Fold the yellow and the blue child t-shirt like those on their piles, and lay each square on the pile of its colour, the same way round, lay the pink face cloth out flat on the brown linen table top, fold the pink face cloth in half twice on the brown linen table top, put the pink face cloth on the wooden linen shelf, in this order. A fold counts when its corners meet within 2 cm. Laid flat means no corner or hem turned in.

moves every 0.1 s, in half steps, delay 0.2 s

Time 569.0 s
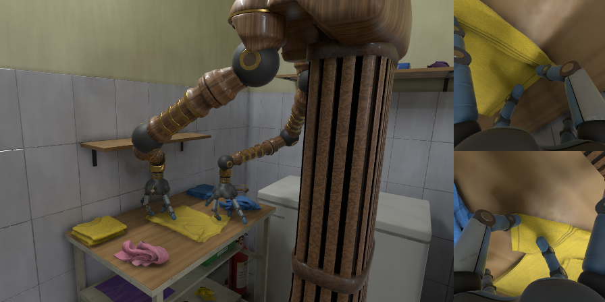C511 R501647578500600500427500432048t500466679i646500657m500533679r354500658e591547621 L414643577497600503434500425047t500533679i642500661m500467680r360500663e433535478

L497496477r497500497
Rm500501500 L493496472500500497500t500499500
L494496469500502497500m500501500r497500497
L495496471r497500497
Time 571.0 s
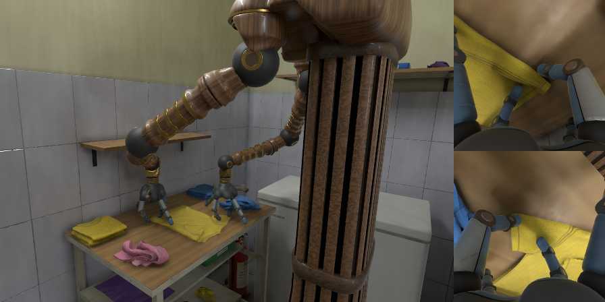C511 R501647578500600500427500432048t500466679i646500657m500534679r354500658e591547621 L412647567500600502433502425048t500534679i645500659m500467679r354500658e432538470

hold
Rm501501500 Lt500498500i501500499m500503500
L500500497t500495500m500505500
Lm500505500
L502500499t500495500m500506500
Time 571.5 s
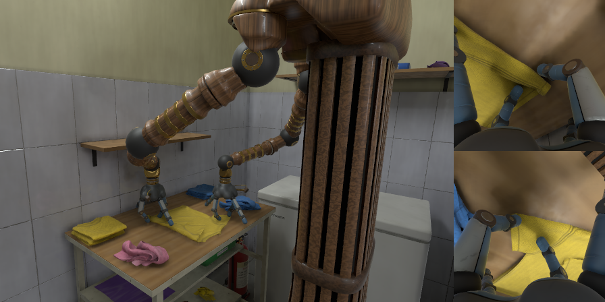C511 R501647578500600500427500432048t500466679i646500657m500534679r354500658e591547621 L412647567500600502433502425044t500532679i644500659m500469679r354500658e432538470

Rt500500501 Lt500495500m500506500
Rm500500501 Lt500495500m500506500
Lt500495500m500506499
Rm499500501 Lt500495500m500506499
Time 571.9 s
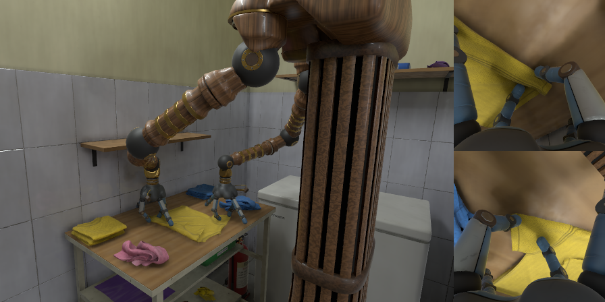C511 R501647578500600500427500432048t500467679i646500657m501534679r354500658e591547621 L412647567500600502433502425031t500525679i644500659m500475679r354500658e432538470

Lt500495500m500506500
Lt500495500m500505500
Rt500500499m500501500 Lt500495500m500505500
Lt500495500m500506500
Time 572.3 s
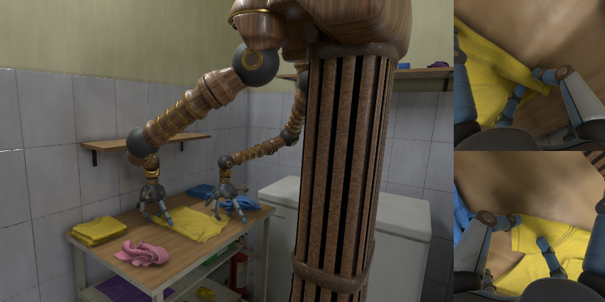C511 R501647578500600500427500432047t500466679i646500657m500534679r354500658e591547621 L412647567500600503433502425019t500519679i644500659m500481679r354500658e432538470

Lt500495500m500506500
Lt500495500m500506500
Lt500495500m500507499
Lt500495500m500507499
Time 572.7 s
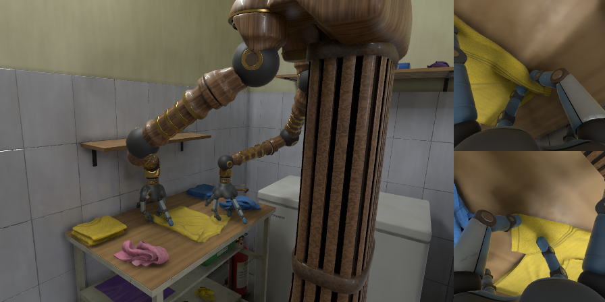C511 R501647578500600500427500432047t500467678i646500657m500534679r354500658e591547621 L412647567500600503433502425008t500513679i644500659m500487680r354500658e432538470

Lt500494499m500508500
Rm499501500 Lt500493499m500505500
Lt500496498m500506497
Lt500491495i500500499m500511493r503500502
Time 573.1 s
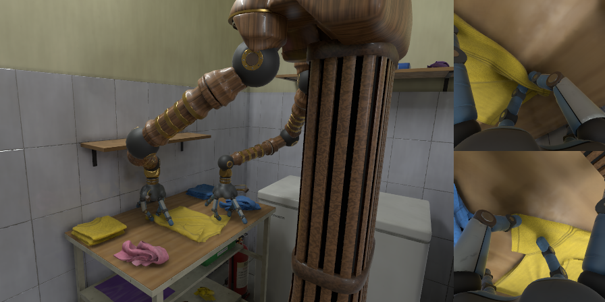C511 R501647578500600500427500432048t500467678i646500657m500534679r354500658e591547621 L412647567500600503433502425002t500511681i644500659m500490682r354500658e432538470

Lt500488493i496500504m500518491r508500506
Li492500506m500518492
Li492500506r508500506
Li492500506r508500506
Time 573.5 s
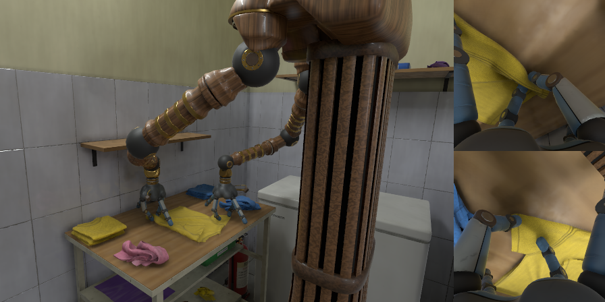C511 R501647578500600500427500432048t500467678i646500657m499534679r354500658e591547621 L412647567501600503433502425001t500511681i639500664m500490682r360500662e432538470

Rm501500500 Li492500505r508500505
Li492500505r508500505
Li493500504r508500505
Li492500504r507500504
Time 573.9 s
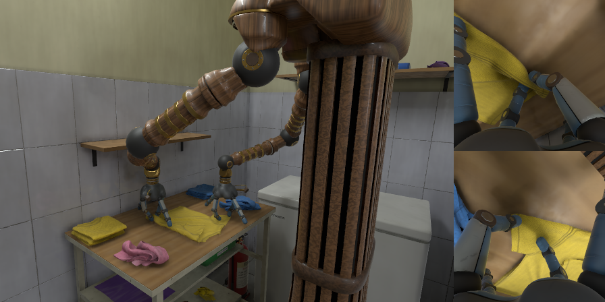C511 R501647578500600500427500432048t500467678i646500657m500534679r354500658e591547621 L412647567501600503433502425001t500512681i629500671m500491682r370500668e432538470

Li493500504r507500504
Li493500503r507500504
Li494500503r506500503
Lr506500503
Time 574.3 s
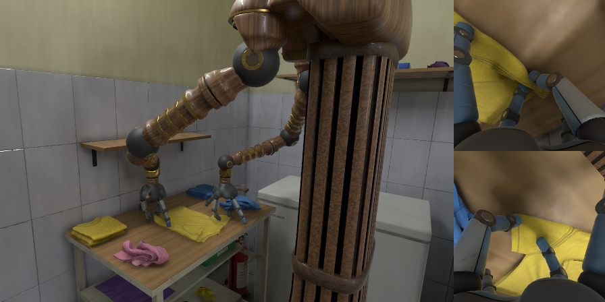C511 R501647578500600500427500432048t500467678i646500657m500534679r354500658e591547621 L412647567501600503433502425001t500512681i621500675m500491682r378500673e432538470

Li496500502r505500503
hold
hold
hold
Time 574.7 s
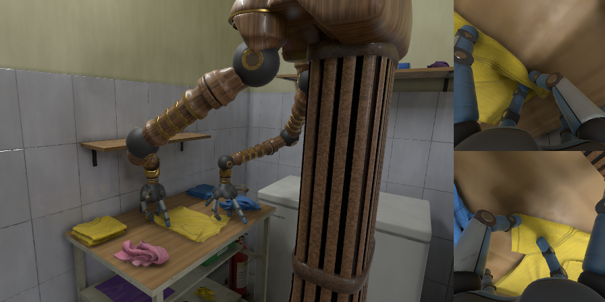C511 R501647578500600500427500432048t500467678i646500657m500534679r354500658e591547621 L412647567501600503433502425001t500512681i617500677m500491682r384500677e432538470

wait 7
Rm500499500
hold
hold
L502500496
L502496496
L502492499
Rm500501500 L502488499
L503488500
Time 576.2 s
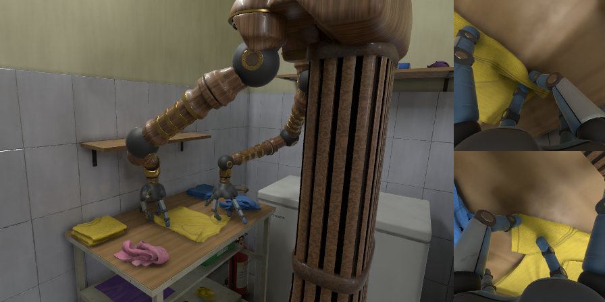C511 R501647578500600500427500432047t500467678i646500657m500533679r354500658e591547621 L412646567500600503433502425001t500512681i616500677m500491682r385500677e432537470

L503490500
L503492498
hold
L500498497
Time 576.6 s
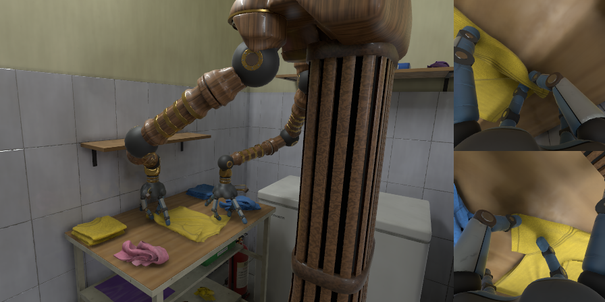C511 R501647578500600500427500432047t500467678i646500657m500534679r354500658e591547621 L412644568500600503433502425001t500512681i616500677m500491682r385500677e431537470

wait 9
Rm500500501
hold
hold
hold
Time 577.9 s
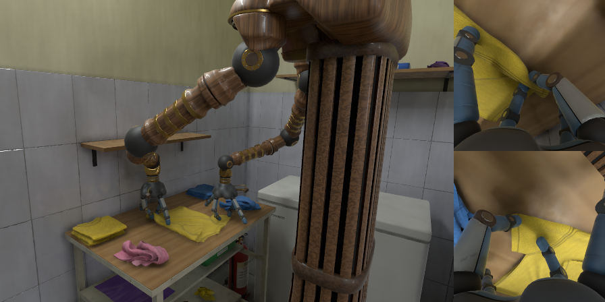C511 R501647578500600500427500432047t500467678i646500657m500533679r354500658e591547621 L412644568500600502433502425001t500512681i616500677m500491682r385500677e431537470

Rm500501500
hold
hold
hold
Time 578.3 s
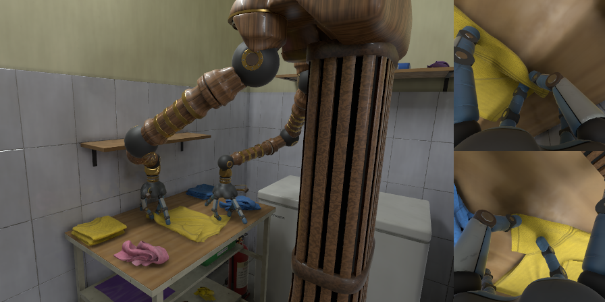C511 R501647578500600500427500432047t500467678i646500657m500534679r354500658e591547621 L412644568500600502433502425001t500512681i616500677m500491682r385500677e431537470

Rm500501500
hold
hold
hold
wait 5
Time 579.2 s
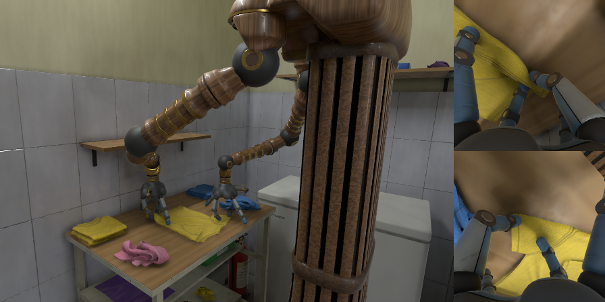C511 R501647578500600500427500432047t500467678i646500657m500534679r354500658e591547621 L412644568500600502433502425001t500512681i616500677m500491682r385500677e431537470

hold
hold
hold
hold
hold
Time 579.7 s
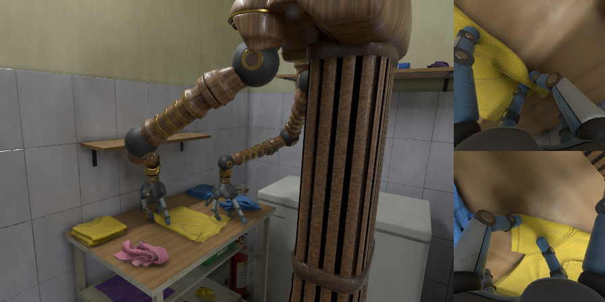C511 R501647578500600500427500432047t500467678i646500657m500534679r354500658e591547621 L412644568500600502433502425001t500512681i616500677m500491682r385500677e431537470

hold
hold
hold
Rm500501501
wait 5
Rm500502500 L503496500
L508494504
L511492507
L509492508
L509494508
Rm500501500 L511496507502500499500
